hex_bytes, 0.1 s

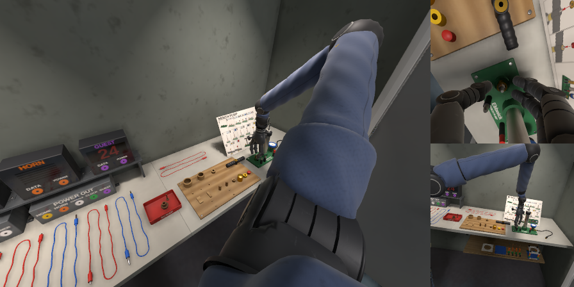R 282 648 847, 0 100 1, -20 -1 98, 40, tips 0 -32 176, 15 31 178, -15 30 178. Base. Head -57 33. Camera 700, 0 55 83, 100 0 0

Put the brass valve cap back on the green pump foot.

8367C3765800800800BD5800800800800800800800800800800800800800800
